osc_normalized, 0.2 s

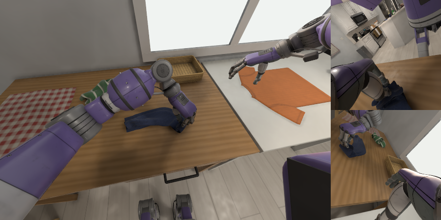R 549 -410 932, 0 0 -100, 51 86 0, 90, tips 15 -6 124, 21 100 125, 4 99 125, -12 100 121. L 390 -104 857, -8 -9 -99, 71 70 -12, 0, tips 15 -37 124, 21 -51 126, 5 -51 126, -13 -47 122. Base. Head -6 54. Camera 172 -8 1260, 59 -6 -81, -10 -99 0

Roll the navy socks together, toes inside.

[0.000, 0.000, 0.000, 0.000, 0.000, 0.000, -0.89, 0.000, 0.000, 0.000, 0.000, 0.000, 0.000, 0.000, 0.000, 0.000, 0.000, 0.000, 0.000, 0.118, 0.133, -0.025, -0.165, 0.140, 0.171, 1.00, 0.000, 0.000, 0.000, 0.000, 0.000, 0.000, 0.000, 0.000, 0.000, 0.000, 0.000, 0.000, 0.000, 0.000, 0.000, 0.000, 0.000]
